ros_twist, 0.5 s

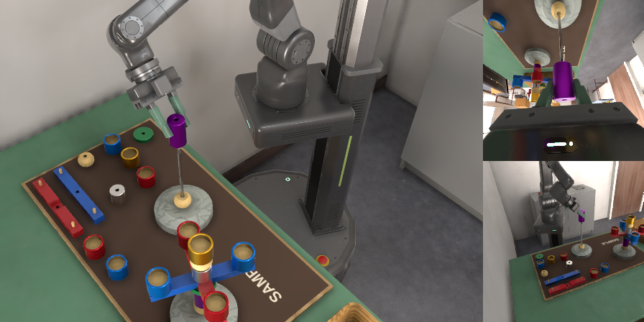R 409 287 312, -33 57 -75, -87 -50 0, 39. Base. Camera 516 1183 1147, -19 -66 -73, -97 26 2

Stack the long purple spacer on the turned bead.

twist: {linear: {x: 0.001, y: 0.001, z: -0.019}, angular: {x: 0.00, y: 0.00, z: 0.00}}
gripper: {position: 0.029}
cmd_vel: {linear: {x: 0.000, y: 0.000}, angular: {z: 0.000}}
